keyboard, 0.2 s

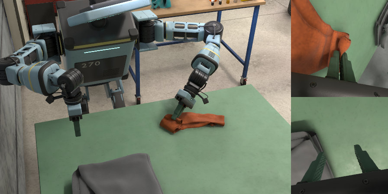R -264 927 1075, 2 100 -9, -24 9 97, 61. L 130 1049 1287, -51 65 -56, -45 -76 -47, 4. Base. Camera 1091, 0 59 81, 100 0 0

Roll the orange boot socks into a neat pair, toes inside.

L> d3 f3 w4 x1
